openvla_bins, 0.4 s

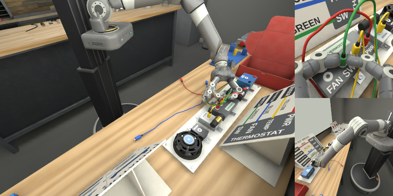R 383 5 671, -8 93 -36, -100 -6 7, 6, tips 0 -17 157, 30 95 176, 0 12 159, -30 94 176. Base. Camera 1356, -5 -74 -67

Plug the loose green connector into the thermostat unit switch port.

128 128 129 128 128 128 20 128 111 136 128 149 116 128 154 141 128 147 117 128 128 128
